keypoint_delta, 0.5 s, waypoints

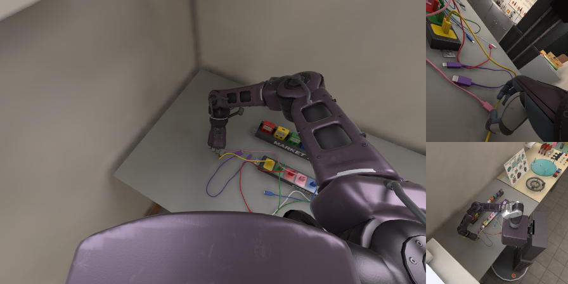R 28 611 279, -1 100 -3, -6 -3 -100, 13, tips 14 21 91, 14 57 92, 5 36 62, -8 34 55, -18 33 50. Base. Head 0 63. Camera 1432, 0 89 45, 100 0 0

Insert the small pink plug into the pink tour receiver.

R502521500501500504501500495t500501500i500500500m500500499r500500500l499500500 B500500500 E501500
